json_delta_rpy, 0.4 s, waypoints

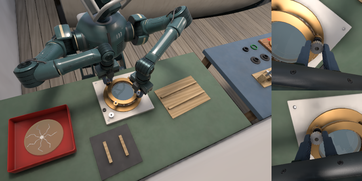R 301 -63 954, -1 0 -100, -14 99 1, 26. L 428 63 953, 0 0 -100, 94 35 0, 27. Base. Camera 787 -193 1652, -45 30 -84, 39 91 11

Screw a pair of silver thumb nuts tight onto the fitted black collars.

{"right": {"position": {"x": -1.1, "y": 2.6, "z": -2.0}, "rotation": {"roll": 0.0, "pitch": 0.0, "yaw": 0.2}, "grip": 0.15}, "left": {"position": {"x": 0.8, "y": 1.8, "z": -2.0}, "rotation": {"roll": 0.0, "pitch": -0.1, "yaw": -0.3}, "grip": 0.17}}
